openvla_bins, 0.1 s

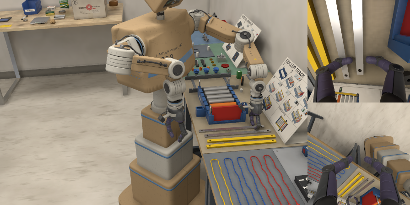R 91 141 1360, 6 86 50, -64 -36 68, 27, tips 0 -22 146, 0 21 147. L 518 131 1697, 6 92 40, -4 -40 92, 29, tips 0 24 130, 0 -22 131. Base. Camera 995, -5 -86 -50

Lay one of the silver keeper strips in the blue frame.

128 128 128 128 128 128 55 128 128 128 128 128 128 128 119 123 128 128 128 61 128 128 128 128 128 128 128 128 128
